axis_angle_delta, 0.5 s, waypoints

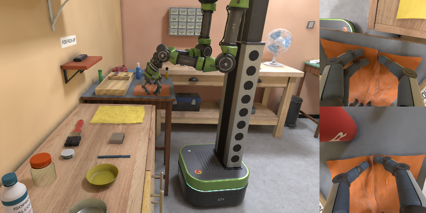R 461 -114 858, -4 -10 -99, -99 15 3, 23, tips 0 -18 145, 12 12 146, -12 34 147. L 489 99 856, -1 0 -100, 100 -7 -1, 26, tips 0 22 143, 12 -28 146, -12 -16 145. Base. Camera 596 1343 1280, -12 -92 -38, -99 12 2

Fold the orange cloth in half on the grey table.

right position: -0.2 -0.1 -0.3; rotation: 0.13 0.99 0.04 1.8; gripper: 0.0; thumb: 0.0 1.6 -0.6; index: 0.0 -1.4 -0.5; middle: 0.0 -1.8 -0.4
left position: 0.0 0.0 -0.2; rotation: -0.03 0.98 -0.19 0.3; gripper: 0.0; thumb: 0.0 -1.5 -0.4; index: 0.0 1.8 -0.3; middle: 0.0 1.3 -0.3
base: 0.0 0.0 0.0
